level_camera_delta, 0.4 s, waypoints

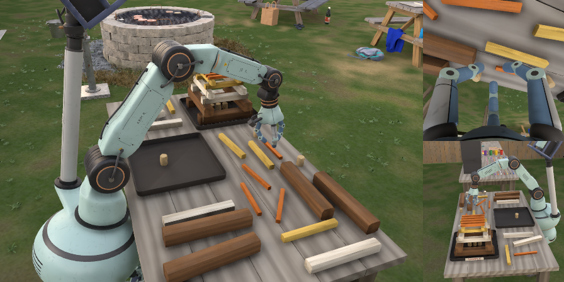R 238 650 1089, 16 99 2, -11 0 99, 39, tips 0 -28 146, 24 14 146, -24 14 146. Base. Camera 763, 1 52 86, 100 -2 0

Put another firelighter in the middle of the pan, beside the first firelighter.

R621532501500505495499t500501500i499500500m501500500 B500500500
